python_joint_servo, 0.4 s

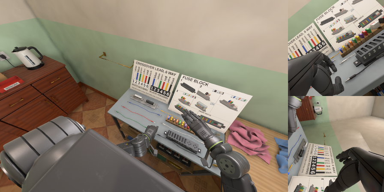R joints -10 25 -15 135 50 -41 -62, 417 -65 243, 73 27 -63, 11 86 50, 81, tips 13 -10 103, 18 89 104, 3 90 105, -11 90 102, -24 88 86. L joints -19 25 -41 122 -35 -53 63, 346 77 56, 28 -14 -95, -96 -2 -28, 6, tips 15 -26 91, 15 -53 92, 6 -36 62, -8 -34 55, -18 -33 50. Torso joints 834. Base. Head 29 50. Camera 119 37 700, 56 31 -77, 48 -88 0
right.servo_j([-0.181, 0.438, -0.263, 2.363, 0.866, -0.723, -1.076])
right.gripper.move(0.081)
right.move_thumb(0.013, -0.010, 0.103)
right.move_index(0.018, 0.089, 0.104)
right.move_middle(0.003, 0.090, 0.105)
right.move_ring(-0.011, 0.090, 0.102)
right.move_little(-0.024, 0.088, 0.086)
left.servo_j([-0.326, 0.431, -0.708, 2.126, -0.611, -0.918, 1.097])
left.gripper.move(0.006)
left.move_thumb(0.015, -0.026, 0.091)
left.move_index(0.015, -0.053, 0.092)
left.move_middle(0.006, -0.036, 0.062)
left.move_ring(-0.008, -0.034, 0.055)
left.move_little(-0.018, -0.033, 0.050)
torso.move(0.834)
base.move(0.000, 0.000, 0.000)
head.move(0.504, 0.873)

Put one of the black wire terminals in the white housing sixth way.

right.servo_j([-0.180, 0.439, -0.262, 2.362, 0.868, -0.722, -1.076])
left.servo_j([-0.167, 0.334, -0.758, 2.022, -0.411, -1.138, 0.907])
left.gripper.move(0.002)
left.move_thumb(0.015, -0.028, 0.090)
left.move_index(0.015, -0.051, 0.091)
left.move_middle(0.006, -0.037, 0.062)
left.move_little(-0.018, -0.033, 0.049)
head.move(0.503, 0.873)
